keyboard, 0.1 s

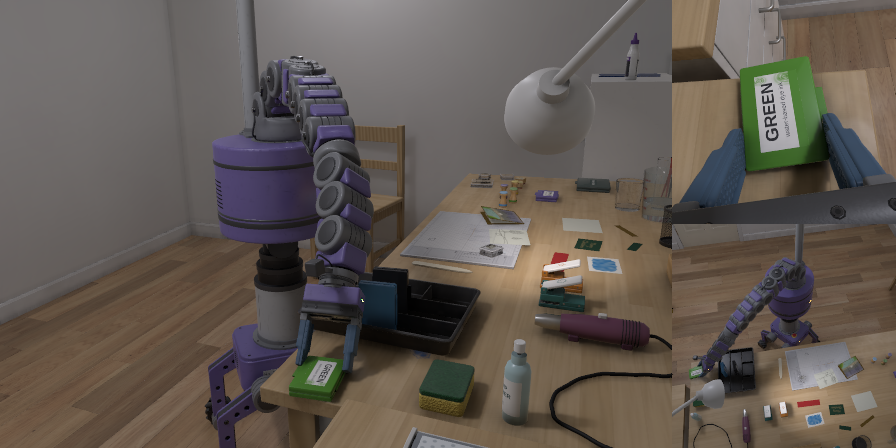R -32 478 816, -17 76 -63, -96 1 27, 68. Base. Camera 498, -1 29 96, 100 3 0

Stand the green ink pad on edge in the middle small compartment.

> r9 x10
